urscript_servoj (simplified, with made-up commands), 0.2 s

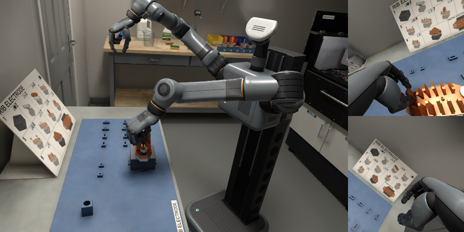R joints 126 85 -95 100 93 -84 57, 591 -303 376, 0 0 -100, 95 -31 -1, 11, tips 17 27 123, 25 66 125, 6 44 75, -13 40 66. L joints 111 56 -104 98 90 -51 66, 661 72 142, -12 -10 -99, -99 7 11, 5, tips 17 -31 123, 25 -61 125, 6 -44 68, -13 -41 60. Torso joints 583. Base. Camera 991 779 650, -49 -74 -45, -85 51 9
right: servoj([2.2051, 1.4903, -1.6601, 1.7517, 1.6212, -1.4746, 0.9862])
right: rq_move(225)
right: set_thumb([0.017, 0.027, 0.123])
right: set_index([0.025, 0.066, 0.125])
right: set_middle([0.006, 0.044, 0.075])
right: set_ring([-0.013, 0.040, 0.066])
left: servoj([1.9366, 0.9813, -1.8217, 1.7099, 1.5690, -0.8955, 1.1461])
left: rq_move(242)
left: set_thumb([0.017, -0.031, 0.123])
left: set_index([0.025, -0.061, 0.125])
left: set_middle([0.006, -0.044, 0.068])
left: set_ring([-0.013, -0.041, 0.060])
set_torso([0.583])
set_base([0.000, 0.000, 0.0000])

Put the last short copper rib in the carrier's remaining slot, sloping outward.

right: rq_move(223)
right: set_index([0.025, 0.066, 0.124])
left: servoj([1.9369, 0.9768, -1.8261, 1.7208, 1.5541, -0.8946, 1.1747])
left: rq_move(255)
left: set_thumb([0.018, -0.035, 0.122])
left: set_index([0.025, -0.056, 0.124])
set_base([0.000, 0.000, -0.0001])
